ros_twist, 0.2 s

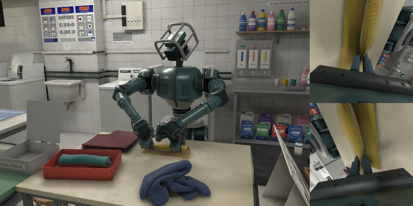R 420 -63 852, -67 2 -74, 74 -1 -67, 11. L 415 89 851, -68 0 -74, -74 0 68, 10. Base. Camera 1731 385 1397, -93 -30 -22, -30 95 -2

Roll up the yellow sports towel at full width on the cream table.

right_twist: {linear: {x: 0.000, y: 0.003, z: 0.008}, angular: {x: 0.00, y: 0.00, z: 0.00}}
right_gripper: {position: 0.006}
left_twist: {linear: {x: 0.000, y: -0.001, z: 0.008}, angular: {x: 0.00, y: -0.01, z: 0.02}}
left_gripper: {position: 0.007}
cmd_vel: {linear: {x: 0.000, y: 0.000}, angular: {z: 0.00}}
